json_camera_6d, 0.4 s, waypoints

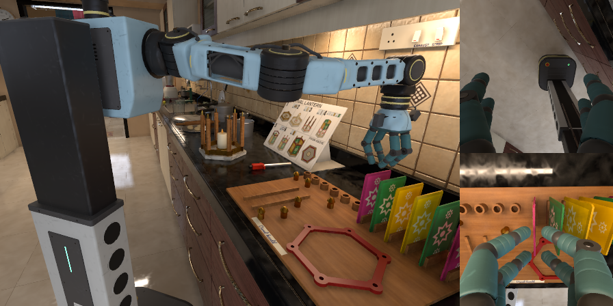R 393 19 641, 0 95 32, 36 30 -89, 12, tips 18 -14 131, 19 14 131, -19 14 131, -19 -14 131. L -477 -313 1078, -1 95 32, 94 11 -31, 112, tips 19 66 131, 19 -66 131, -19 -66 131, -19 66 131. Base. Camera 415, 1 -95 -32
{"right": {"position": [0.393, 0.019, 0.641], "rotation": [0.935, -0.109, 0.338, 0.355, 0.300, -0.886], "gripper": 0.012, "thumb": [0.018, -0.014, 0.131], "index": [0.019, 0.014, 0.131], "middle": [-0.019, 0.014, 0.131], "ring": [-0.019, -0.014, 0.131]}, "left": {"position": [-0.477, -0.313, 1.078], "rotation": [0.328, -0.302, 0.895, 0.945, 0.112, -0.309], "gripper": 0.112, "thumb": [0.019, 0.066, 0.131], "index": [0.019, -0.066, 0.131], "middle": [-0.019, -0.066, 0.131], "ring": [-0.019, 0.066, 0.131]}, "base": [0.000, 0.000, 0.000]}

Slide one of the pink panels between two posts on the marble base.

{"right": {"position": [0.392, 0.053, 0.657], "rotation": [0.935, -0.111, 0.337, 0.355, 0.310, -0.882], "gripper": 0.012, "thumb": [0.018, -0.014, 0.132], "index": [0.019, 0.014, 0.131], "middle": [-0.019, 0.014, 0.131], "ring": [-0.019, -0.015, 0.131]}, "left": {"position": [-0.478, -0.313, 1.078], "rotation": [0.328, -0.302, 0.895, 0.945, 0.110, -0.309], "gripper": 0.112, "thumb": [0.019, 0.066, 0.131], "index": [0.019, -0.066, 0.131], "middle": [-0.019, -0.066, 0.131], "ring": [-0.019, 0.066, 0.131]}, "base": [0.000, 0.000, 0.000]}
